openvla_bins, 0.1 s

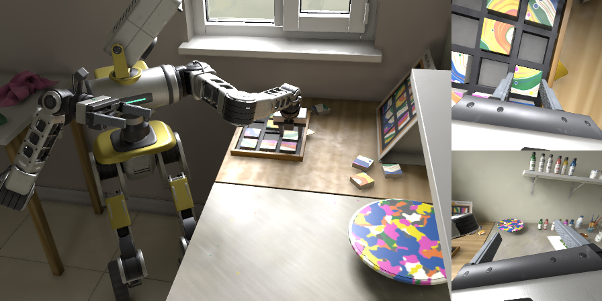R -214 -77 1109, 94 21 -27, -32 26 -91, 110. L 233 -59 1702, 14 58 81, 97 8 -22, 53. Base. Camera 946, -6 -83 -56

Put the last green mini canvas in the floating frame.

128 128 128 128 128 128 255 128 128 128 128 128 128 146 128 128 128
